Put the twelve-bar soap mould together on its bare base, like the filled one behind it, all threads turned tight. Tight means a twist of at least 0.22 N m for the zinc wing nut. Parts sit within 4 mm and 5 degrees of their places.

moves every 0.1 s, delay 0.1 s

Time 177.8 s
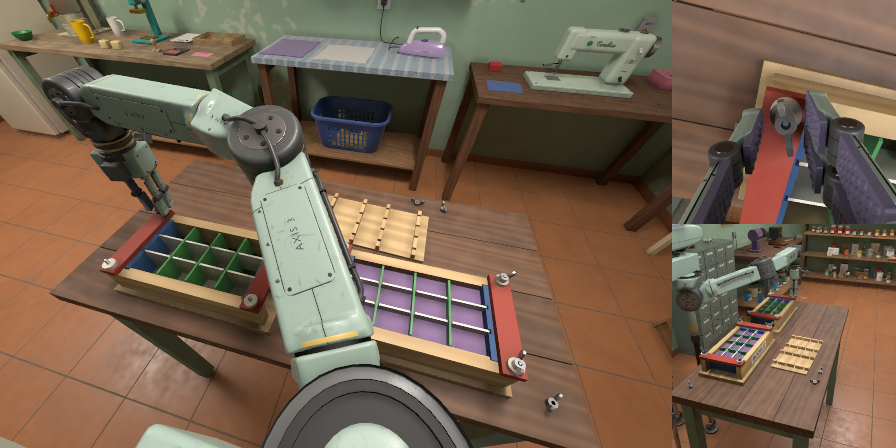C548 R396605363500600500600500497034e479550329

R500500500
hold
R501500502500499500500
R506500510500495500500
R513501518501491500500
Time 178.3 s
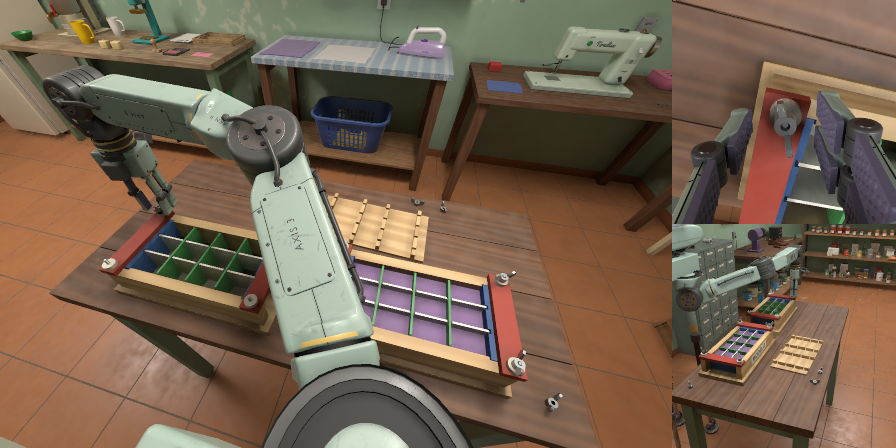C548 R396605364500600500600500498044e479550329

R519500518501489500500
R521500512500489500500
R522500503500489500500
R522500495500489500500
R515499486500488500500
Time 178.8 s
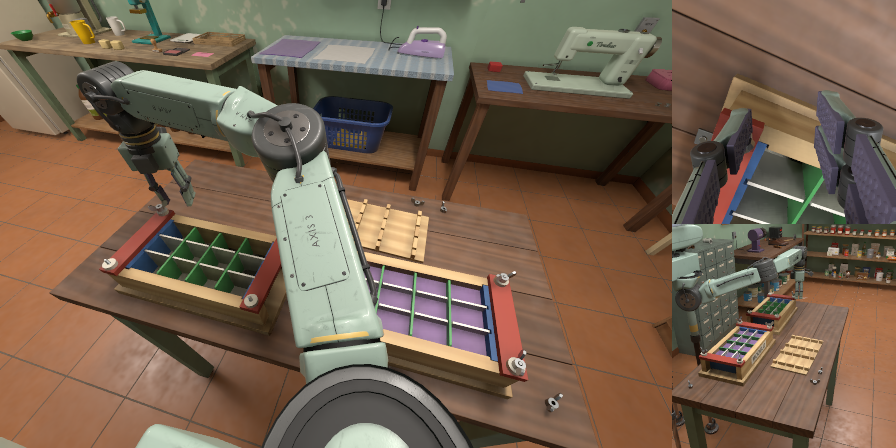C548 R406605369500600500598500518044e486550331

R507499481500488500500
R497500479500488500500
R488500483500489500500
R479500489499489500500
R475500497499489500500
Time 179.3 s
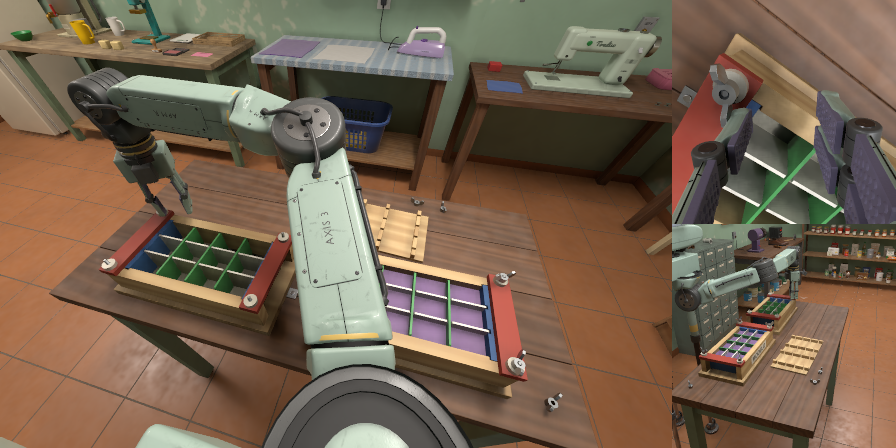C548 R406605361500600501593500538044e492549332

R476500506500488500500
R480501515500488500500
R487501522500489500500
R495500526501489500500
R505500524501489500500
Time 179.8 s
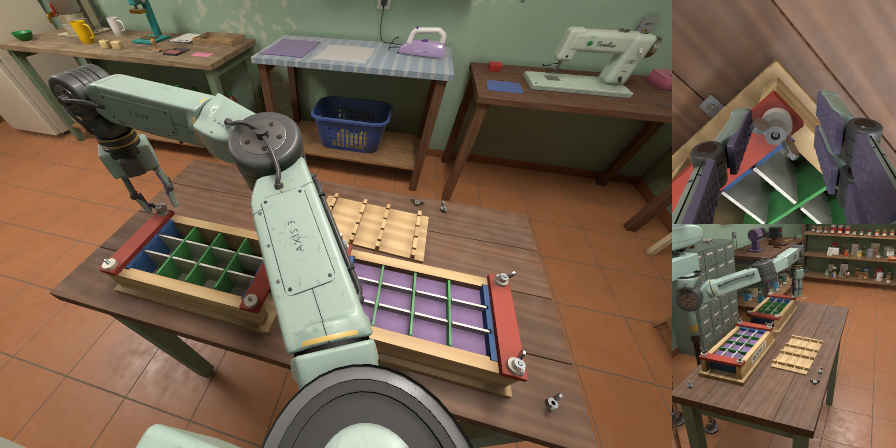C548 R396605367500600499582500557045e478552329

R514500520501489500500
R520500512500489500500
R522500505500489500500
R519500494500489500500
R514499486500489500500
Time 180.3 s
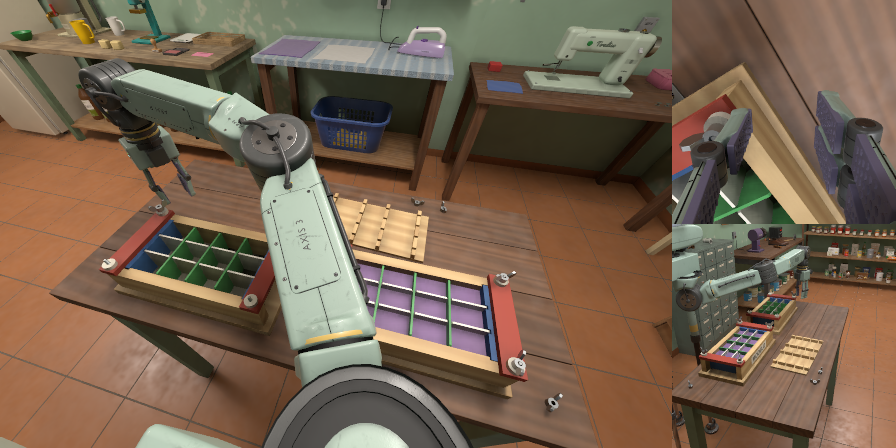C548 R404605373500600500569500572045e481553331

R506499480500488500500
R497500479500488500500
R486500481500488500500
R480500486499489500500
R475500494499489500500
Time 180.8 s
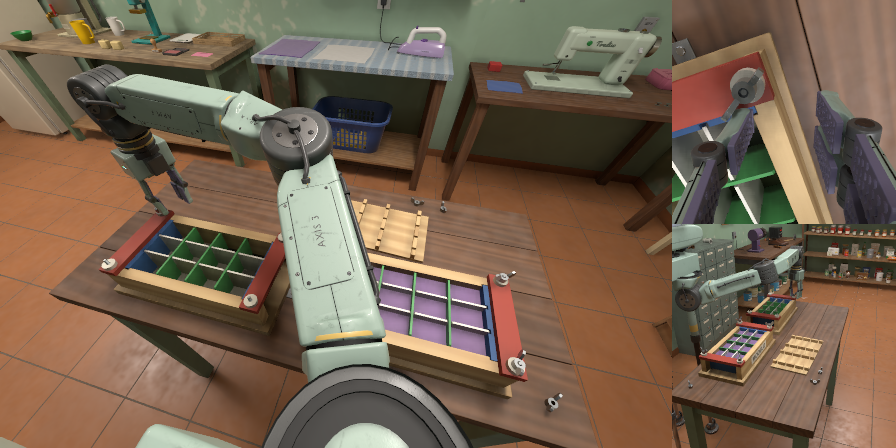C548 R403605364500600501552499585044e488552332

R474500503500489500500
R477501513500488500500
R484501520500489500500
R495500524500489500500
R503500524501489501500
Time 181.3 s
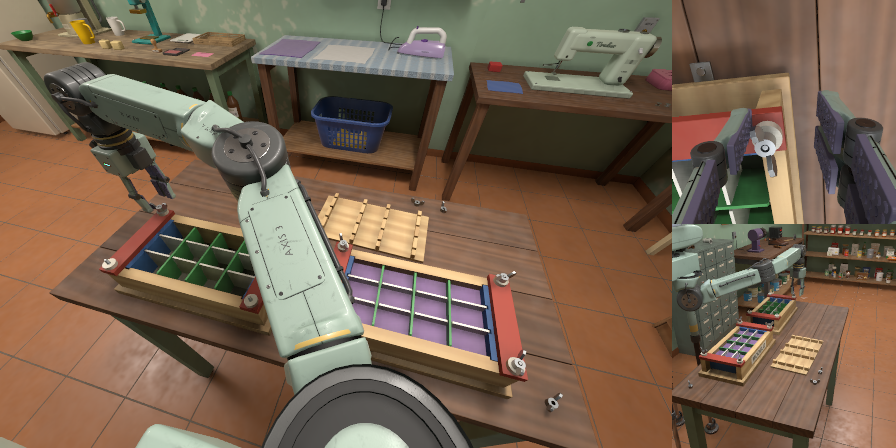C548 R392605369501600499534501594045e473555328

R511500519501489501500
R517500513501489500500
R520500503501488500500
R520500494501489500500
R515499485500489500500
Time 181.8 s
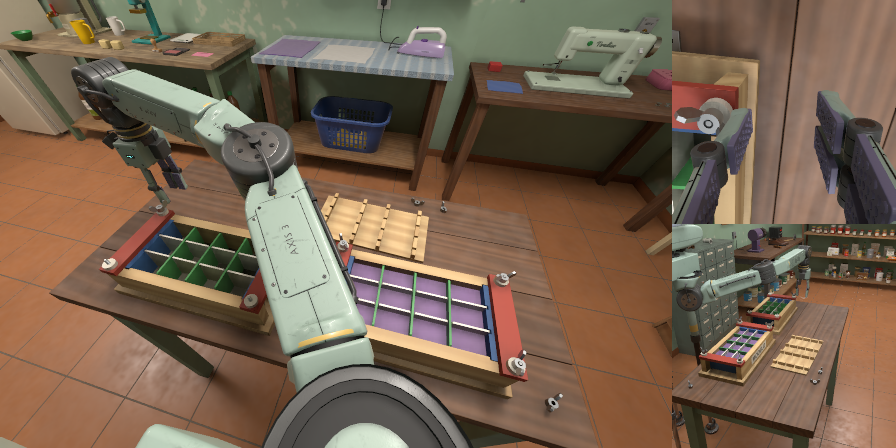C548 R399605375500600500513500599044e475556329

R506499479500488500500
R496500477500488500500
R488500478499488499500
R480500484499489499500
R475500491499489500500
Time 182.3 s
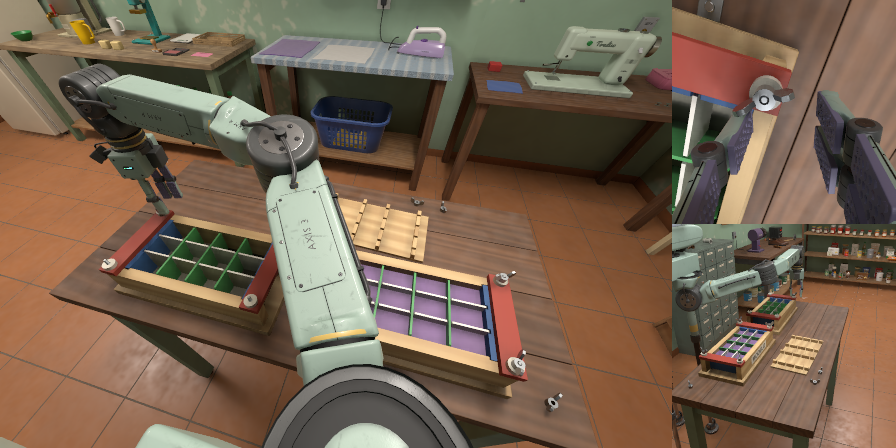C548 R399605365500600500492500600044e483554331

R474500501500489500500
R477500510500489500500
R483501518500489501500
R492501522500489501500
R502500522501489500500
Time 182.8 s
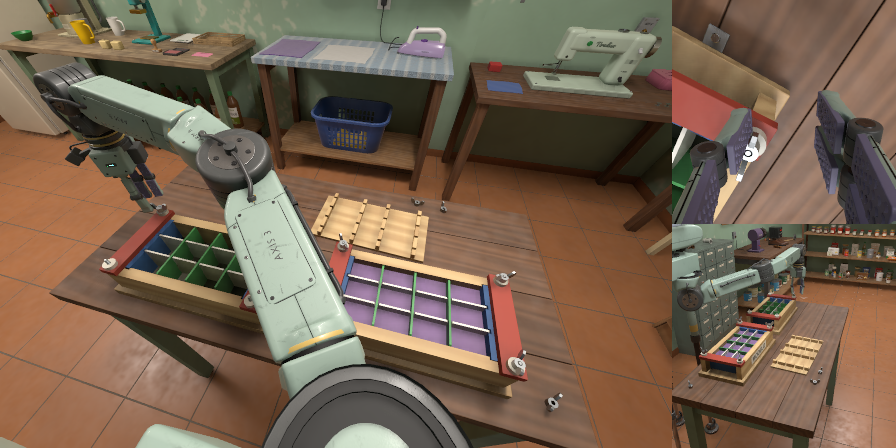C548 R388605369500600499472501596045e468557326

R510500519501489500500
R517500512501488500500
R521500504500488500500
R520500493500489500500
R515499484500489500500
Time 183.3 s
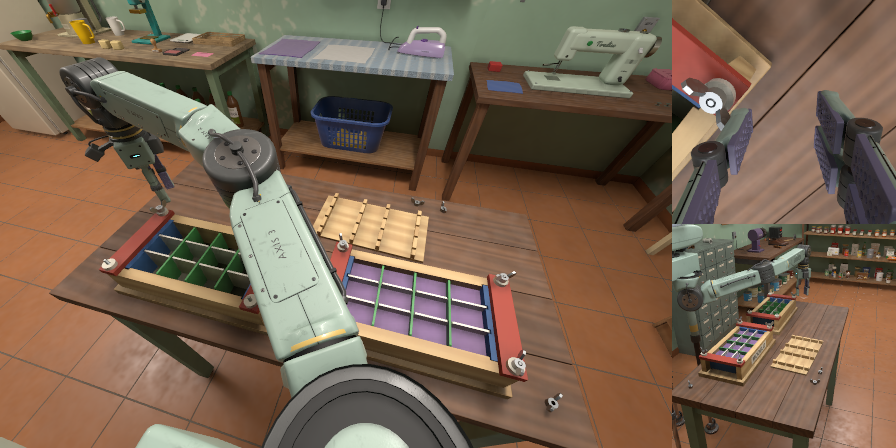C548 R395605375500600500452500588044e469557327

R508499478500488500500
R500500475500488500500
R489500476499489500500
R481500481499489500500
R476500489499489500500
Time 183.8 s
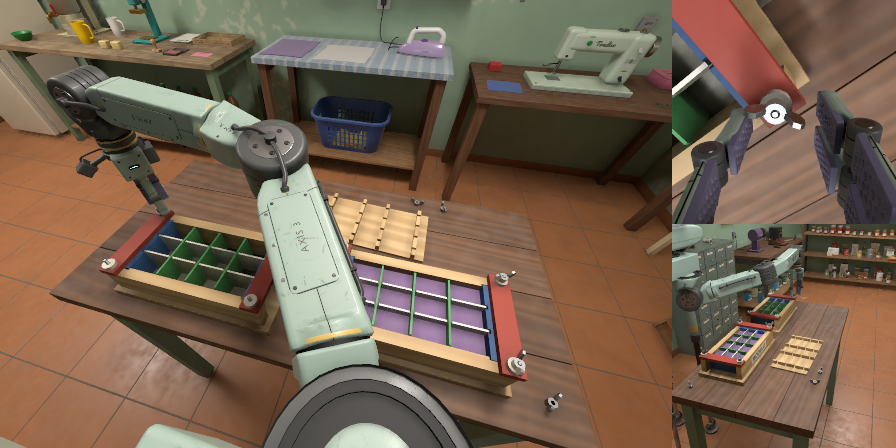C548 R395605364500600501435500576044e479555331

R477500496500489500500
R492500497500493500500
R508501495
R520501501
R521501507
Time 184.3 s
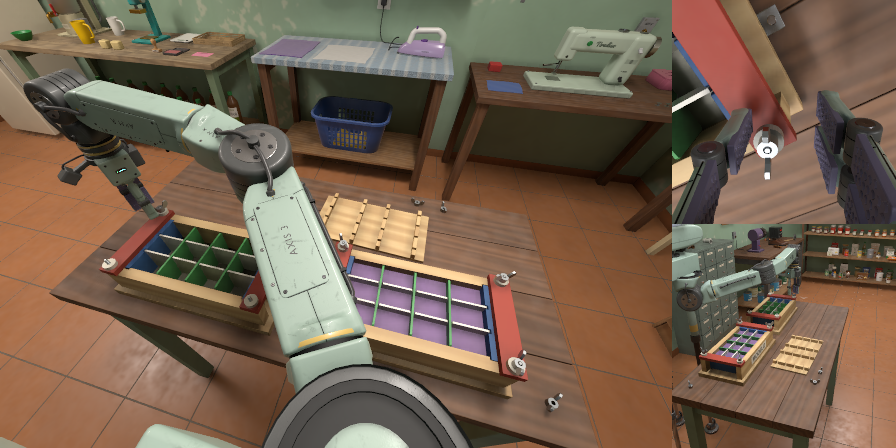C548 R391606361500600500426500567044e474556329

R513501506
R504500502
hold
hold
R500500500500500500460
R500500500500500500460
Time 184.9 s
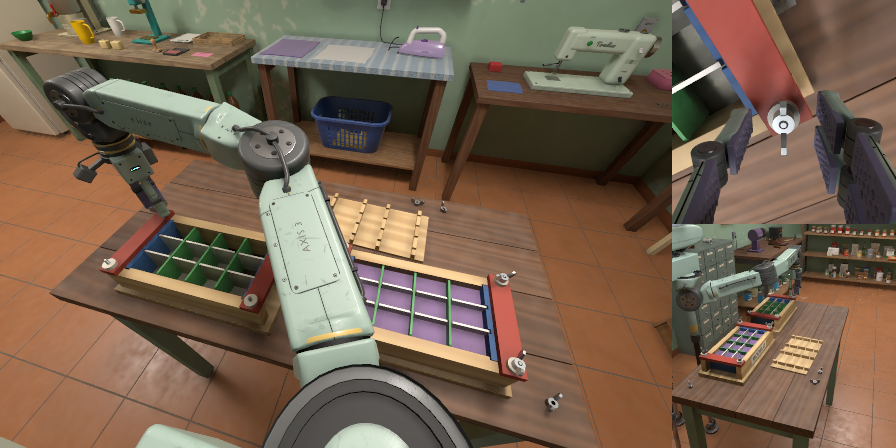C548 R396606363500600500426500567044e480556331

R500500500500500500460
R500500500500500500460
hold
hold
hold
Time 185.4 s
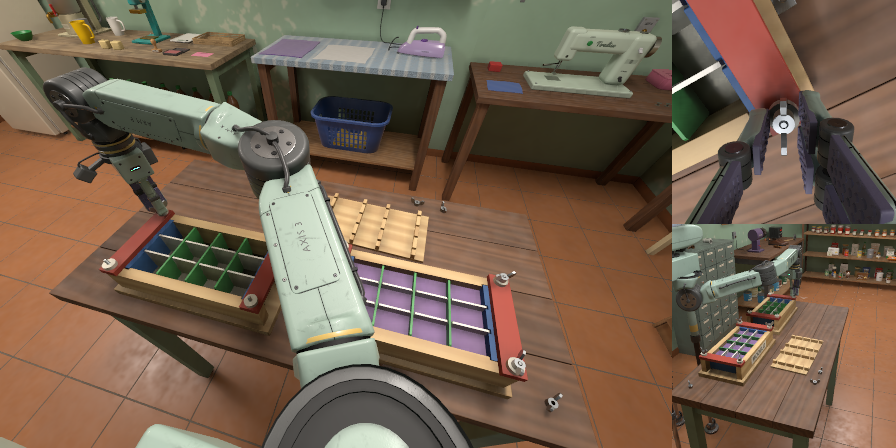C548 R396606363500600500426500567015e480556331

R500500501
hold
hold
R500500501500504500500
R500500501500523500500
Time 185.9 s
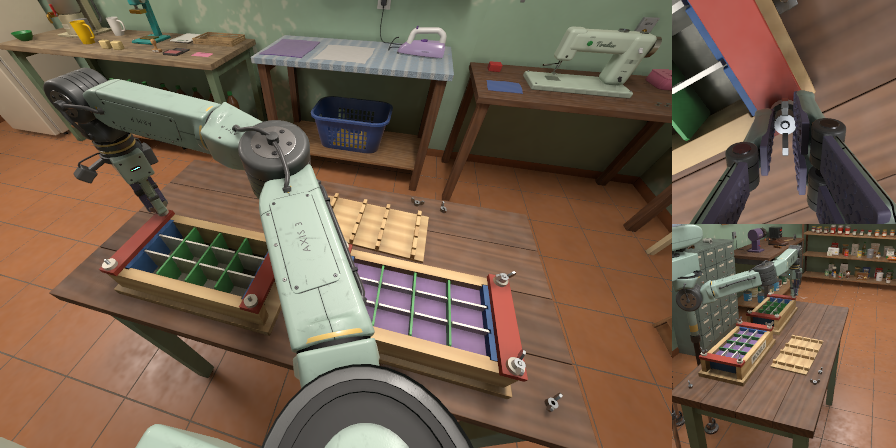C548 R396606363500600500426500567012e480556331

R500500501500543500500
R500500501500554500500
R500500501500557500500
R500500501500556500500
R500500501500555500500
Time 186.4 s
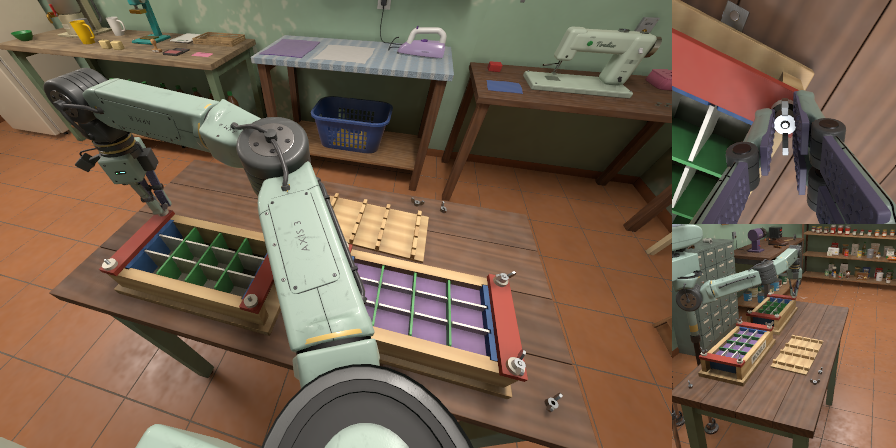C548 R396606363500600500489500599012e480554331

R500500501500556500500
R500500501500556500500
R500500501500556500500
R500500501500553500500
R500500501501533499500
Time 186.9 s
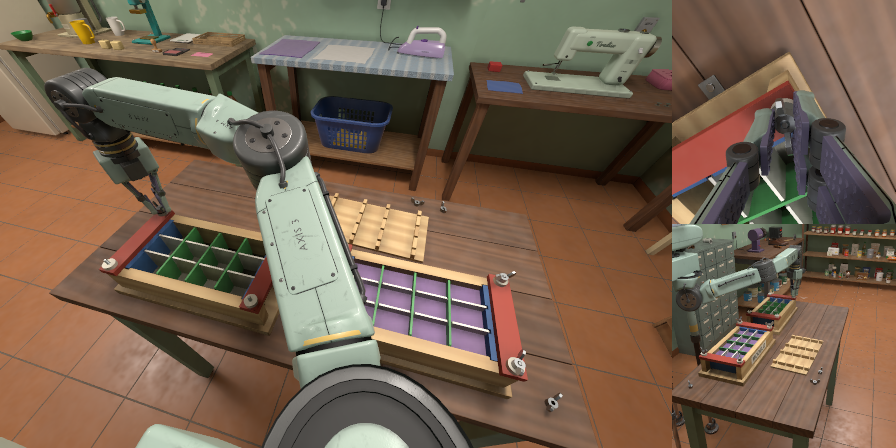C548 R396606363500600500578501563012e480552330

R500500500501514499500
hold
hold
R500500500500502500520
hold
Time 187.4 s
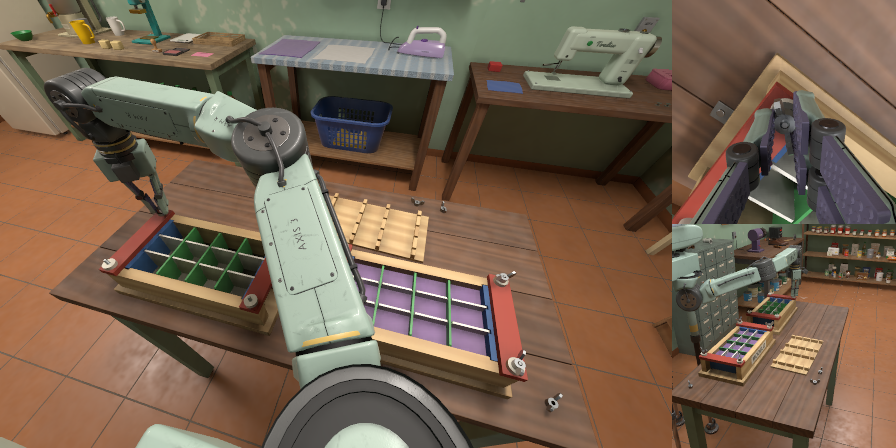C548 R396606363500600500592500539012e480551329

hold
hold
hold
hold
hold
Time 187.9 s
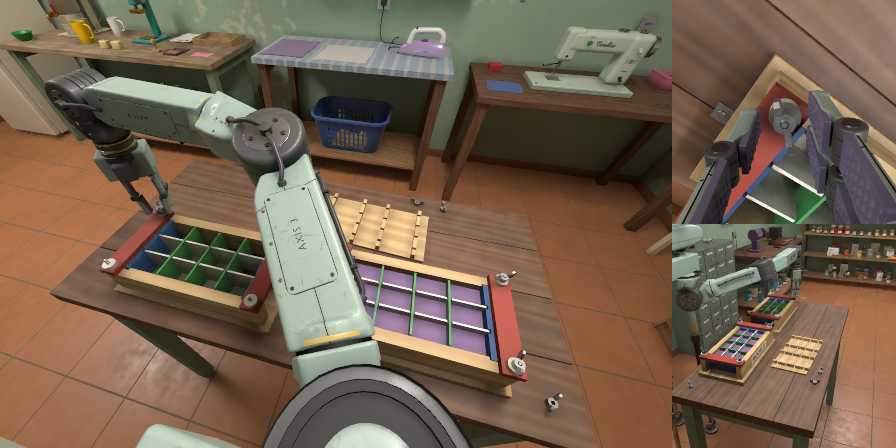C548 R396606363500600500593500537032e480551330

hold
R502487501
R507474502500499500500
R521469504500497500500
R537473507500495499500
R549483510500494500500
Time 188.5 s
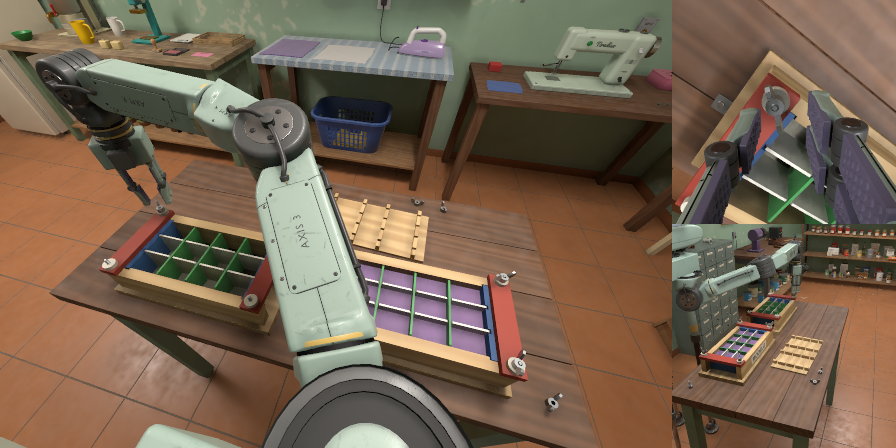C548 R400598364500600500592500539032e483547329

R553493510500493500500
R556499510500493500500
R556500510499493499500
R557500511499493499500
R556500511499493500500
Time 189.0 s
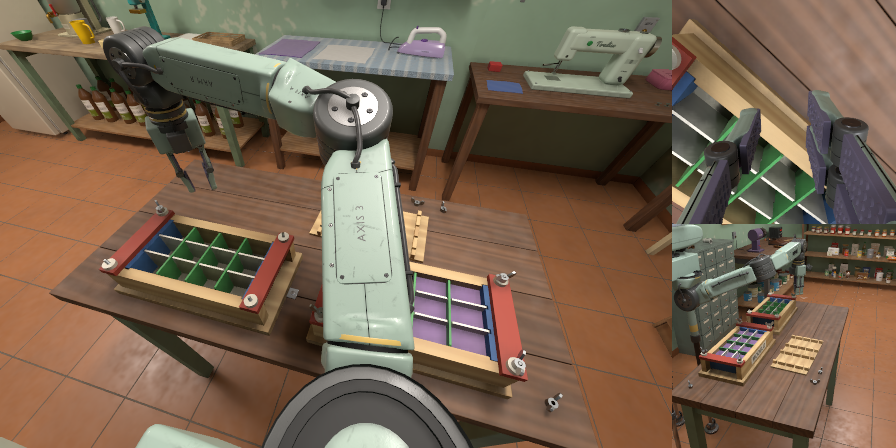C548 R427593369500600501587500549032e508543331

R556500511500493500500
R556501511500493499500
R556500510500492499500
R556500510499492500500
R556500511499493500500
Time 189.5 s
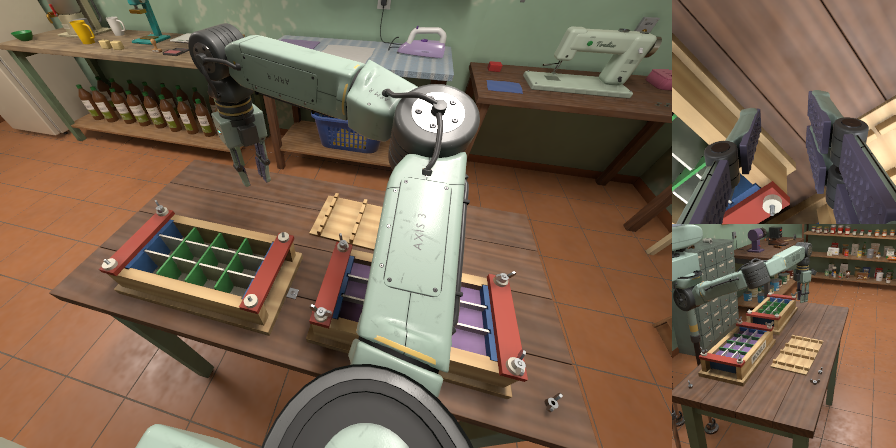C548 R457593375500600501580500561032e532543327

R554501511500493499500
R556500511500493499500
R556499511500493500500
R556500511500493500500
R556501510500493499500
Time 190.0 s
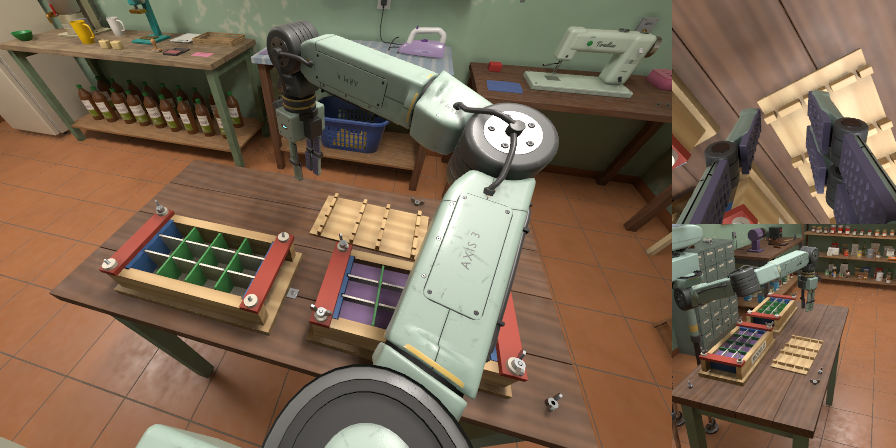C548 R486593381500600500571500571032e551545319

R555500510500493499500
R555500511500493499500
R555500511500493500500
R554501510500493500500
R556502510500493499500
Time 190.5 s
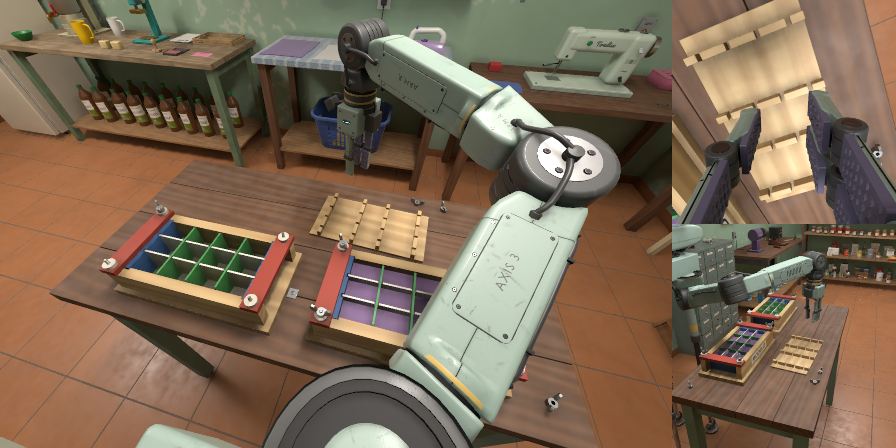C548 R515593386500600500561500579032e563548311

R556504511500493499497
R554509511500493500500
R554515510500493500500
R549523509501494499500
R543530508501495499500
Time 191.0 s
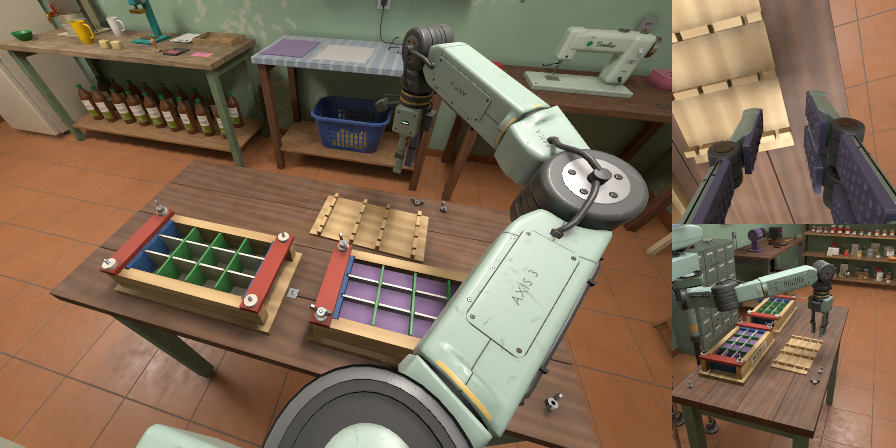C548 R544597392499600499550501587029e569553307

R534540507500495499500
R525545505
R514541503501498500500
R506530501501499500500
R501516500
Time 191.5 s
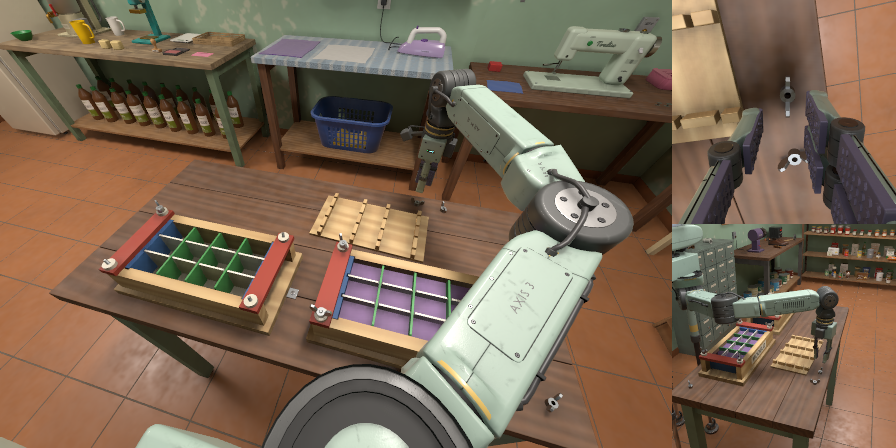C548 R561616395500600500544500590029e573563306

hold
hold
hold
R500512501
R500524502
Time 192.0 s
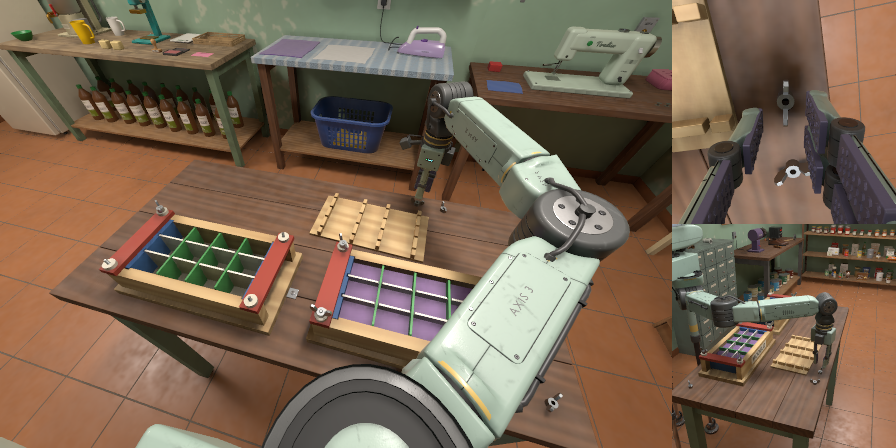C548 R561620395500600500543500590029e574565306

R500527501
R500520500
R500511500
hold
hold
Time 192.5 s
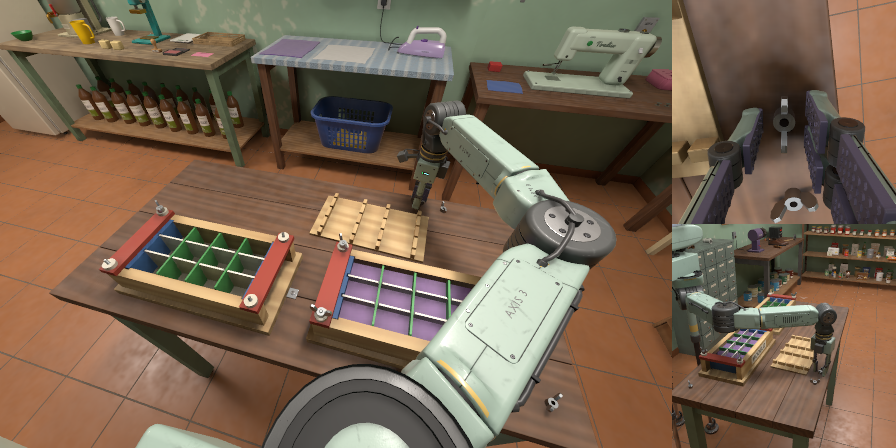C548 R561631396500600500544500590029e574570306

R500499500500500500477
hold
hold
hold
hold
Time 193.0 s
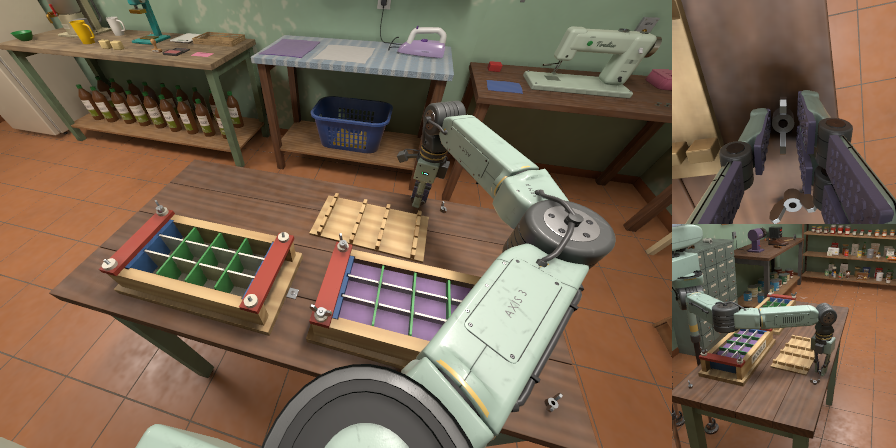C548 R561631396500600500544500590014e574570306

hold
hold
hold
hold
hold
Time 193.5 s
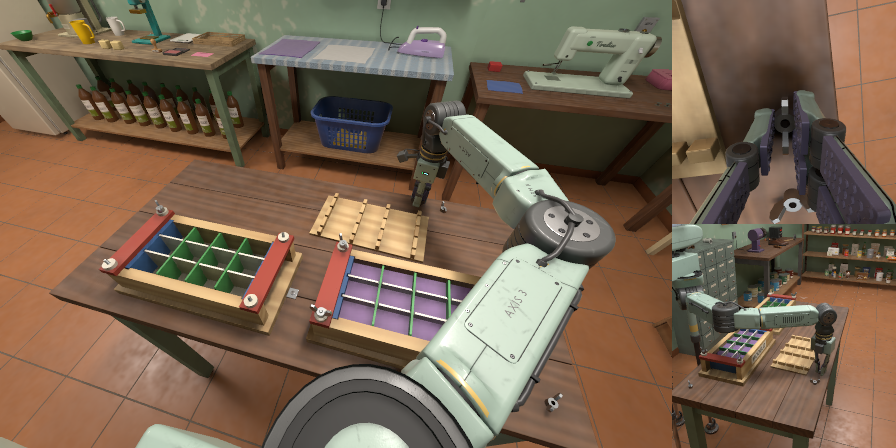C548 R561631396500600500544500590012e574570306

R499487499
R497472498
R491457495
R484451491
R475452486
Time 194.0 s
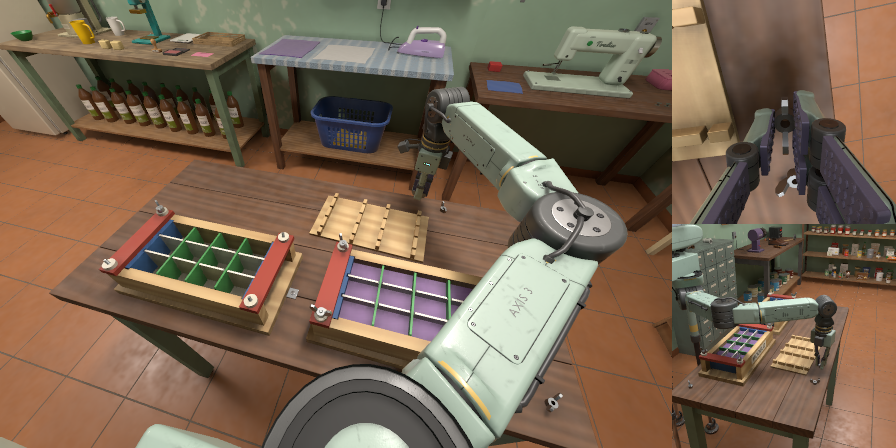C548 R559621395500600500543500590012e574565306

R468459481500499500500
R461469476499498500500
R455476474
R453486473499499500500
R451492472499499501500
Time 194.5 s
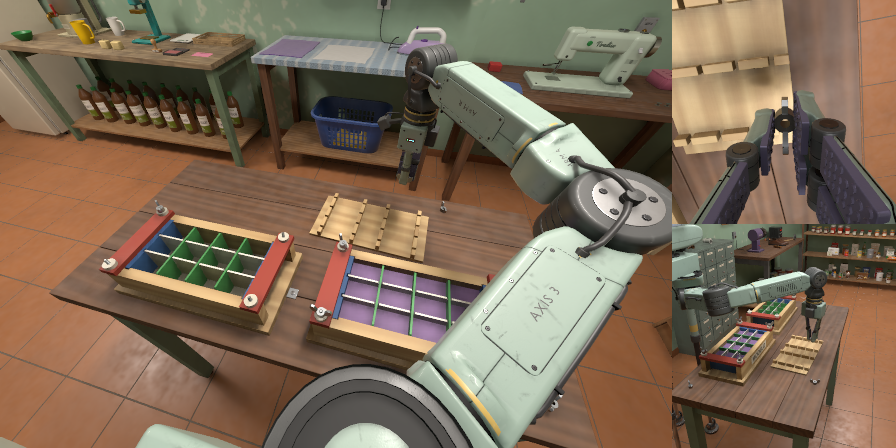C548 R542601384501600501542499591012e575554301

R450497471499498501500
R450499471
R449500471500499501500e496499505
R449501471500498501500
R449501471
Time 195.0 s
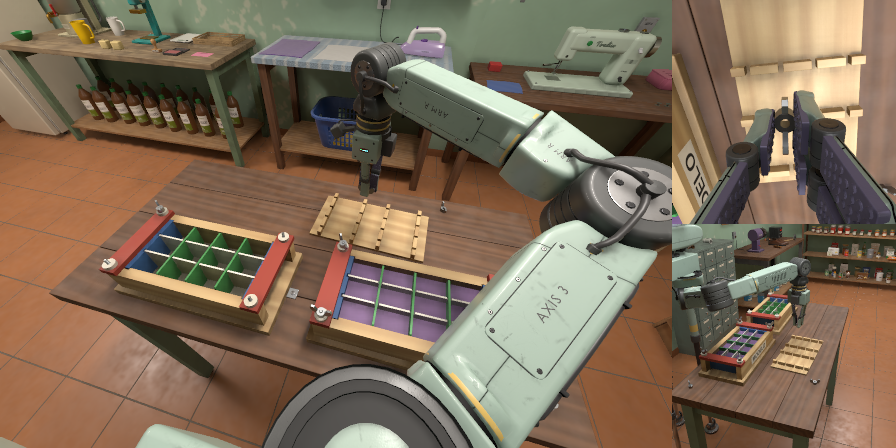C548 R516598369501600501540499592012e574550301

R449501471499498501500
R448501470
R449502471499499501500
R449503471499498500500
R453504473
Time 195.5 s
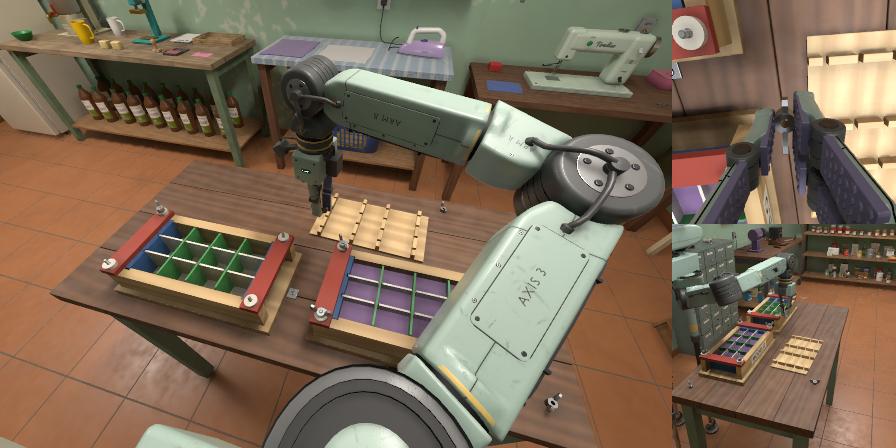C548 R489599353501600500537499593012e566547307

R463506478500499501500
R474507485
R487505492
hold
hold
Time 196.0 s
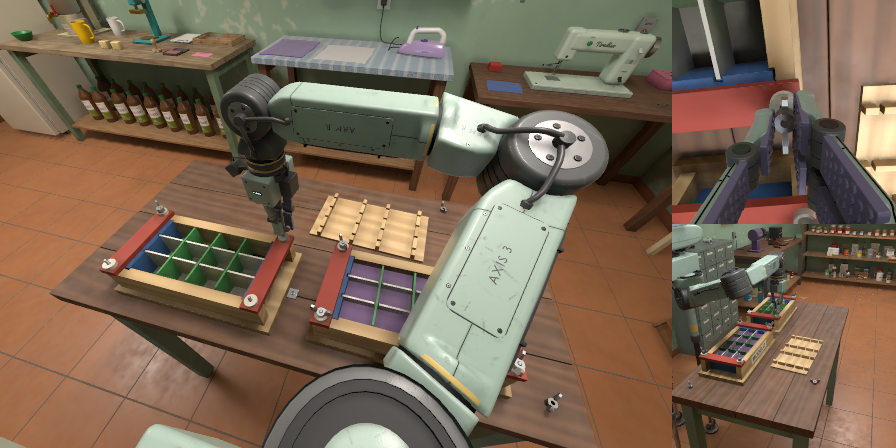C548 R472602343500600500535500594012e557545314

hold
R500500501
hold
R500501501
R500503500
R500505500
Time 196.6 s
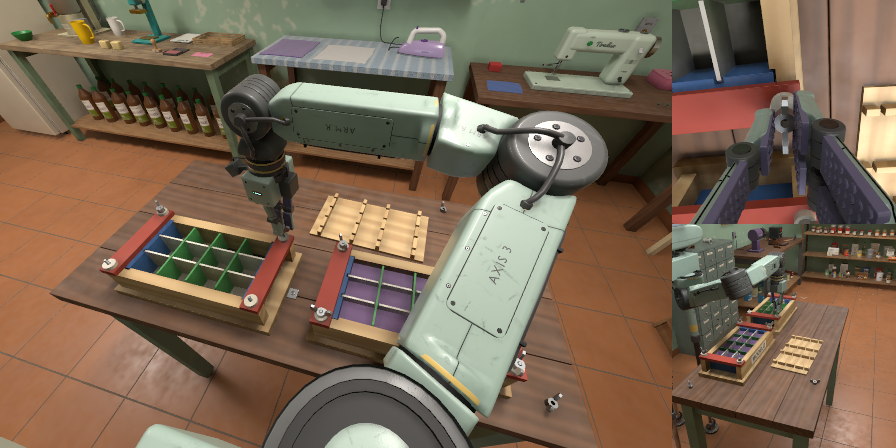C548 R472602343500600500535500594012e558545314

R500505500
R500505500
R500507500
R500508501
hold
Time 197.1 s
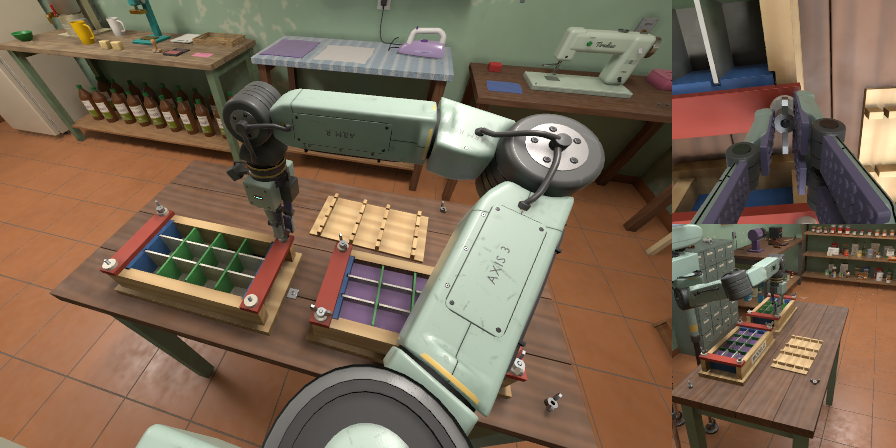C548 R472605343500600500535500594012e558546315

R500502501500500499500
hold
hold
R500502500500522500500e500503501
R500502501500545500500e500502501
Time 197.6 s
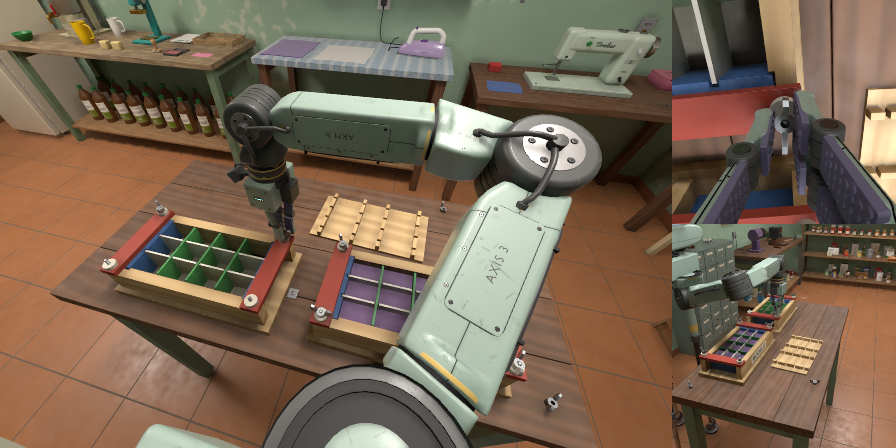C548 R472605343500600500535500594012e558546315

R500502501500555500500e500498499
R500502501500558500500e500501500
R500502500500558500500e500501500
R500502500500555500532e501506502
R500502500500534500500
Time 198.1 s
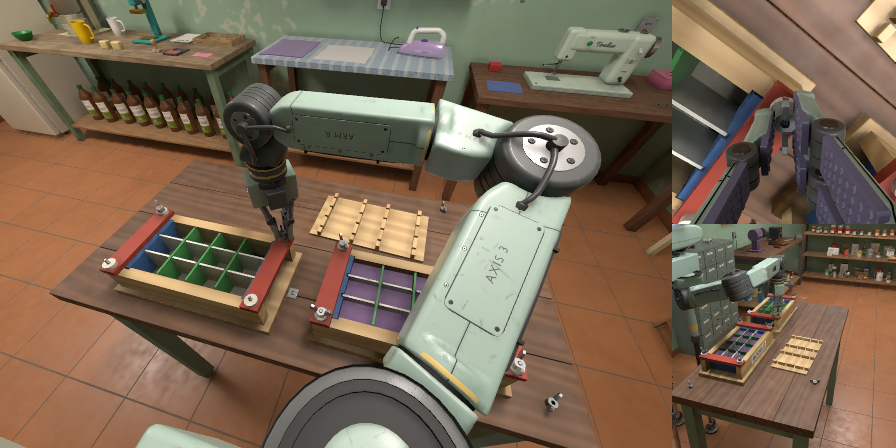C548 R472605343500600500596500529012e558546315

R500501500500514500500
hold
hold
hold
hold
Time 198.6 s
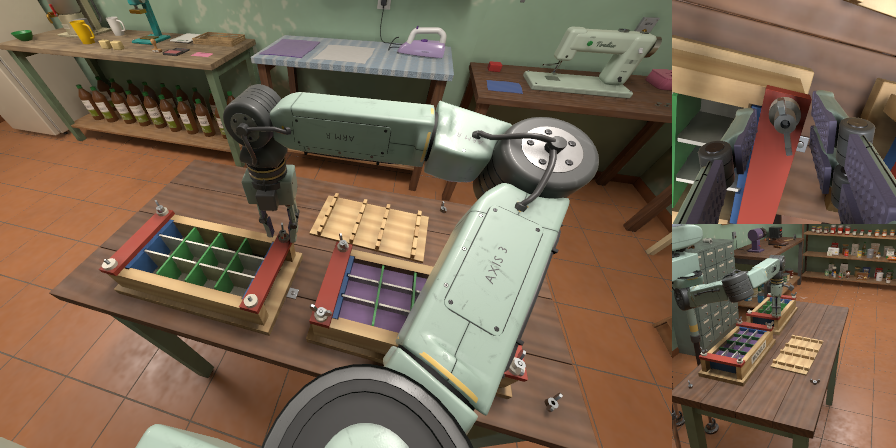C548 R472605343500600500600500498042e558547315

hold
R501500502500499500500
R506500511500495500500
R512500519500491500500
R518500519500489500500
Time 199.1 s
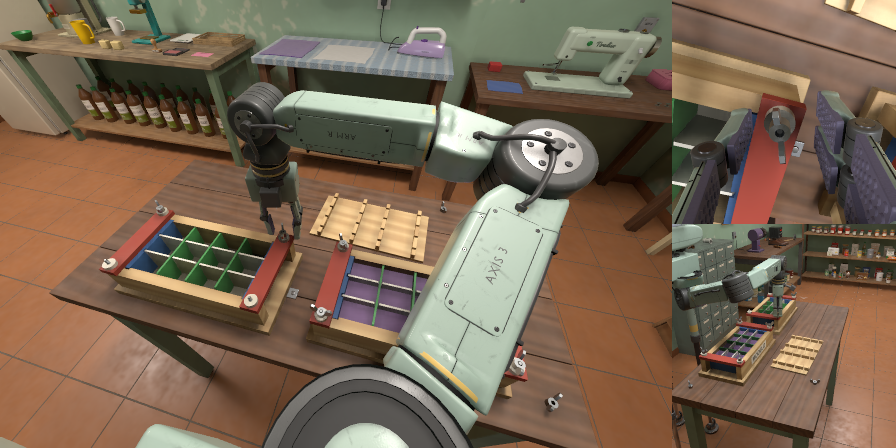C548 R474605346500600500600500503044e558548315

R522500513500489500500
R522500502500489500500
R521500494500488500500
R514500486500488500500
R506500481500489500500e511506492
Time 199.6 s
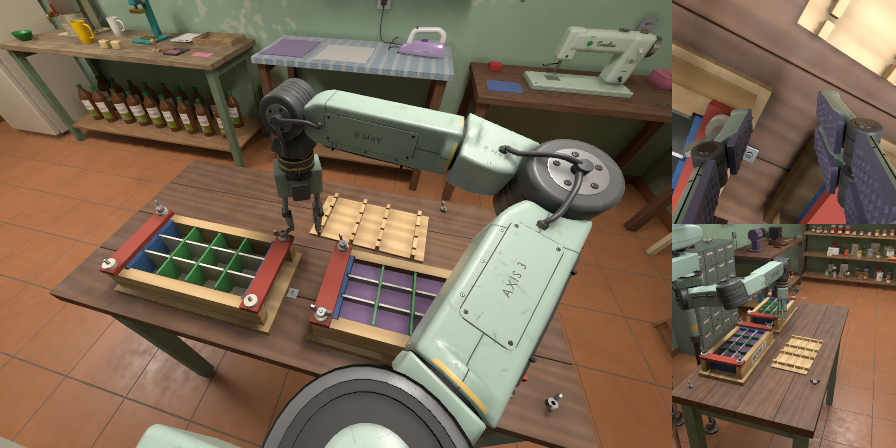C548 R484605349500600500597500524045e565551311

R497500480500489499500e505505498
R489500482500488500500
R480500489500488500500
R476500497500488500500
R476500507500489500500
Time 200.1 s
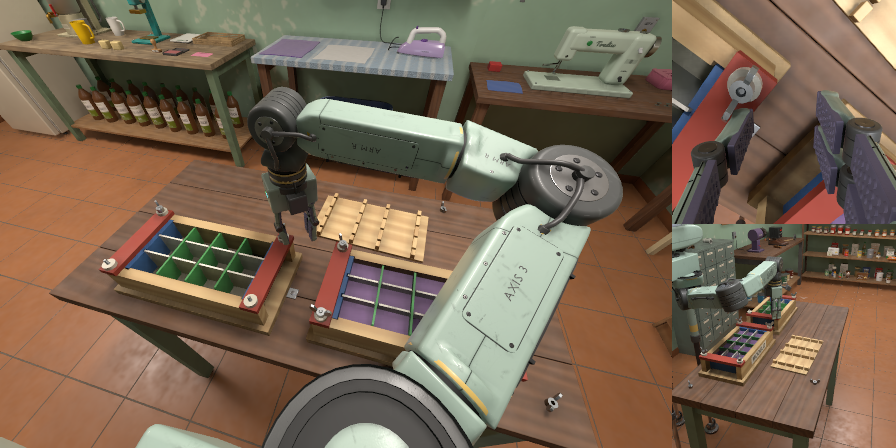C548 R479605341500600500590500543044e565553311

R479500515500489500500
R486500522500488500500
R494500525500488500500
R505501523500489500500
R513500520500489500500
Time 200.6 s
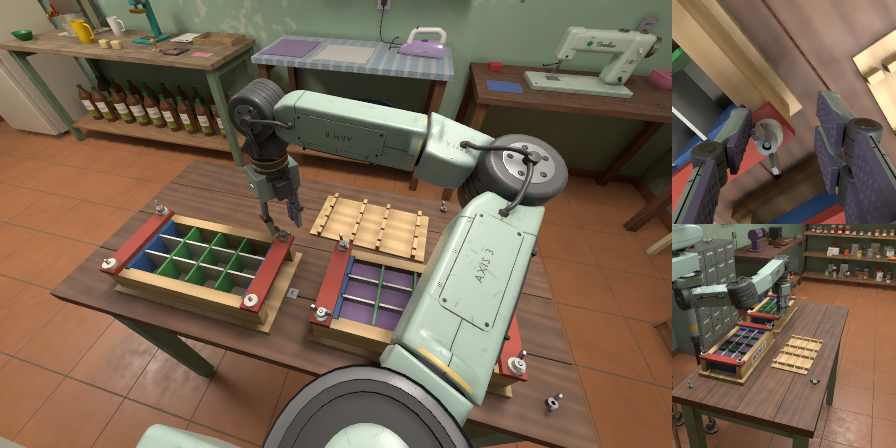C548 R472605350501600500579500561045e556554319

R519500513500489500500
R521500505501489500500
R520500494501489500500
R515500486500489500500
R506500480500489500500
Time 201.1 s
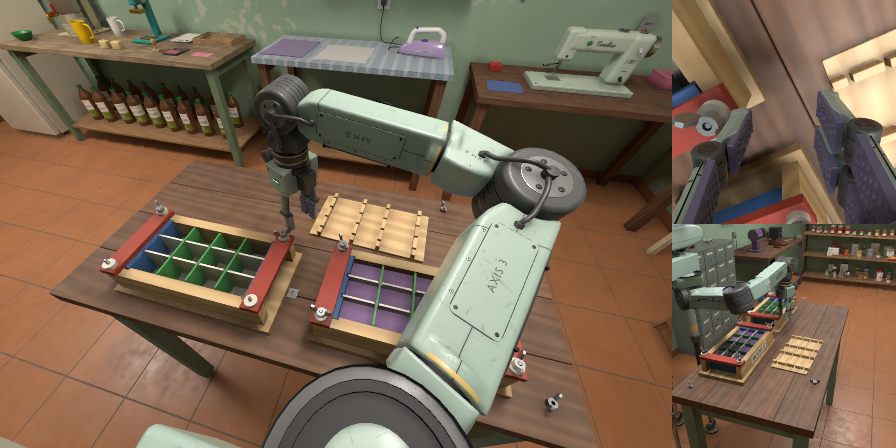C548 R481605353500600500565500576044e562557316

R497500479500488500500
R487500481500488500500
R480500486499488500500
R475500494499489500500
R475500504500489500500
